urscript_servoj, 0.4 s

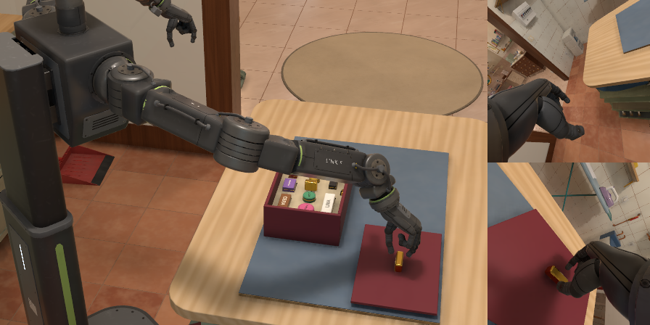R joints 86 82 -111 67 64 -49 49, 426 -697 64, -20 -8 -98, 63 -77 -7, 14, tips 13 20 104, 13 58 105, 5 36 63, -8 34 56, -17 33 50. L joints 97 67 -90 131 66 -70 56, 463 198 230, 0 0 -100, -98 22 0, 32, tips 13 -8 104, 12 -70 106, 5 -37 62, -9 -34 55, -18 -33 50. Torso joints 762. Base. Camera -653 -1592 1180, 50 68 -54, 80 -60 -2
servoj([1.4944, 1.4302, -1.9297, 1.1727, 1.1110, -0.8583, 0.8607]) # right
rq_move(209) # right
set_thumb([0.013, 0.020, 0.104]) # right
set_index([0.013, 0.058, 0.105]) # right
set_middle([0.005, 0.036, 0.063]) # right
set_ring([-0.008, 0.034, 0.056]) # right
set_little([-0.017, 0.033, 0.050]) # right
servoj([1.6965, 1.1675, -1.5794, 2.2841, 1.1519, -1.2266, 0.9793]) # left
rq_move(152) # left
set_thumb([0.013, -0.008, 0.104]) # left
set_index([0.012, -0.070, 0.106]) # left
set_middle([0.005, -0.037, 0.062]) # left
set_ring([-0.009, -0.034, 0.055]) # left
set_little([-0.018, -0.033, 0.050]) # left
set_torso([0.762])
set_base([0.000, 0.000, 0.0000])

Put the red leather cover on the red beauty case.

servoj([1.4870, 1.3847, -2.0246, 1.1205, 1.1406, -0.7753, 0.9003]) # right
set_thumb([0.012, 0.020, 0.104]) # right
set_middle([0.005, 0.036, 0.062]) # right
set_little([-0.018, 0.033, 0.050]) # right
servoj([1.6953, 1.1683, -1.5802, 2.2854, 1.1498, -1.2257, 0.9803]) # left
rq_move(153) # left
set_thumb([0.012, -0.008, 0.104]) # left
set_ring([-0.009, -0.034, 0.054]) # left
set_little([-0.017, -0.033, 0.050]) # left
set_base([0.000, 0.000, 0.0001])
